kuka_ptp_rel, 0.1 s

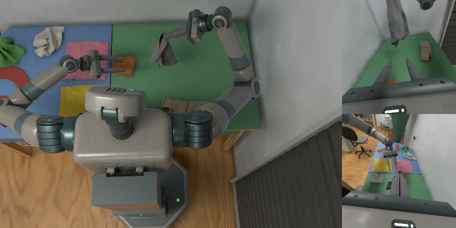R joints 42 38 -13 118 97 -91 -24, 544 -152 1252, 12 81 -57, 99 -14 0, 2. L joints 32 50 -52 115 93 -38 -50, 531 74 1036, 21 -88 -43, -98 -18 -10, 50. Torso joints 870. Base. Camera -215 -135 2357, 34 -2 -94, -3 -100 1

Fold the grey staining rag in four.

R: PTP_REL {A1 -0.27, A2 0.18, A3 0.00, A4 0.98, A5 -1.63, A6 0.79, A7 1.90}
R: GRIP(0.0)
L: PTP_REL {A1 -1.27, A2 -0.61, A3 0.39, A4 1.47, A5 -6.62, A6 1.70, A7 5.34}
